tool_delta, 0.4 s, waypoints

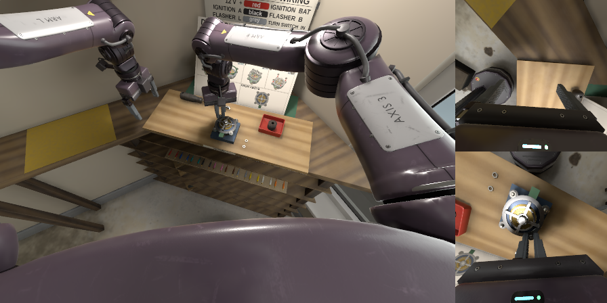R -27 514 465, 0 100 0, -98 0 -21, 10. L -296 476 476, 0 100 0, 32 0 95, 110. Base. Camera 590, 0 86 50, 100 0 0

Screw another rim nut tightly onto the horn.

R500500500500500500515 L500500500 B500500500
